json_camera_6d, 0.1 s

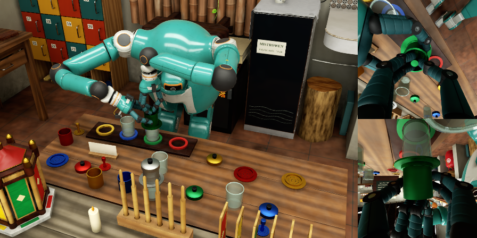R -118 -7 1560, 85 46 24, 5 -54 84, 48, tips 0 -32 145, 12 33 146, -12 32 146. L -111 -38 1543, 1 84 54, 89 -25 37, 2, tips 0 8 144, 12 -10 146, -12 -11 145. Base. Camera 1723, -2 -84 -54
{"right": {"position": [-0.118, -0.007, 1.560], "rotation": [-0.518, 0.705, 0.485, 0.055, -0.539, 0.841], "gripper": 0.048, "thumb": [0.000, -0.032, 0.145], "index": [0.012, 0.033, 0.146], "middle": [-0.012, 0.032, 0.146]}, "left": {"position": [-0.111, -0.038, 1.543], "rotation": [-0.448, -0.483, 0.752, 0.894, -0.250, 0.372], "gripper": 0.002, "thumb": [0.000, 0.008, 0.144], "index": [0.012, -0.010, 0.146], "middle": [-0.012, -0.011, 0.145]}, "base": [0.000, 0.000, 0.000]}

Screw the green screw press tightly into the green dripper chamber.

{"right": {"position": [-0.117, -0.006, 1.562], "rotation": [-0.518, 0.706, 0.483, 0.051, -0.538, 0.841], "gripper": 0.033, "thumb": [0.000, -0.002, 0.134], "index": [0.012, 0.009, 0.140], "middle": [-0.012, 0.007, 0.139]}, "left": {"position": [-0.112, -0.037, 1.541], "rotation": [0.015, -0.543, 0.840, 1.000, -0.006, -0.022], "gripper": 0.000, "thumb": [0.000, -0.016, 0.129], "index": [0.012, 0.012, 0.134], "middle": [-0.012, 0.005, 0.137]}, "base": [0.000, 0.000, 0.000]}
